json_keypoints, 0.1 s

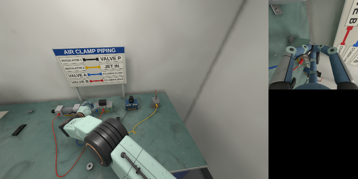R 637 453 955, 92 -18 -34, 18 -57 80, 8, tips 0 -14 146, 7 4 143, -12 7 146. Base. Head -7 38. Camera 60 199 1522, 79 -10 -61, -13 -99 0
{"arm": {"points": [525.7, 474.4, 995.6, 633.9, 460.8, 943.7, 639.2, 444.8, 966.4], "thumb": [0.0, -14.5, 145.6], "index": [6.8, 3.7, 142.7], "middle": [-12.2, 7.3, 145.8]}, "base": [0.0, 0.0, 0.000], "head": [-0.129, 0.655]}

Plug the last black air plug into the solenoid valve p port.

{"arm": {"points": [527.1, 473.9, 996.0, 636.5, 458.5, 948.0, 640.1, 447.1, 964.1], "thumb": [0.5, -11.5, 144.1], "index": [9.8, 5.2, 144.2], "middle": [-10.7, 3.3, 144.3]}, "base": [0.2, 0.0, 0.000]}
